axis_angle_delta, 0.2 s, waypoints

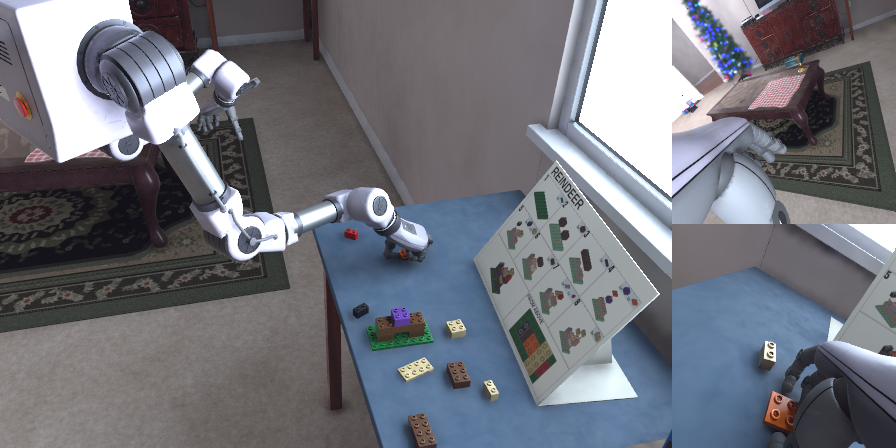R 538 -379 738, 8 10 -99, 78 -63 0, 25, tips 15 18 109, 23 74 110, 5 44 75, -11 40 67, -27 38 59. L 520 273 865, 12 1 -99, 4 -100 0, 96, tips 15 12 123, 26 -105 124, 5 -106 125, -16 -106 122, -40 -102 103. Base. Camera -391 -1037 1664, 58 56 -59, 68 -73 -2

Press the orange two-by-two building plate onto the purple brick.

right position: -0.1 0.0 -0.1; rotation: 0.09 -0.30 -0.95 0.5; gripper: 1.6; thumb: 0.0 0.6 0.0; index: 0.0 -0.8 0.0; middle: 0.0 0.0 0.0; ring: 0.0 0.0 0.0; little: 0.0 0.0 0.0
left position: 0.0 0.0 0.1
base: 0.0 0.0 0.0
